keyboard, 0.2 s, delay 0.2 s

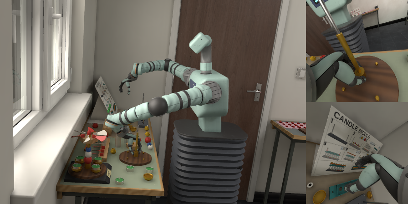R -154 466 2168, 0 100 0, -75 0 66, 60, tips 13 3 105, 20 76 105, 5 76 105. L -30 653 1563, 27 91 -32, -76 0 -64, 22, tips 13 -19 104, 20 -54 105, 6 -54 105. Base. Camera 689, 2 23 97, 100 -9 0

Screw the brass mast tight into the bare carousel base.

L> d1 e19 x15
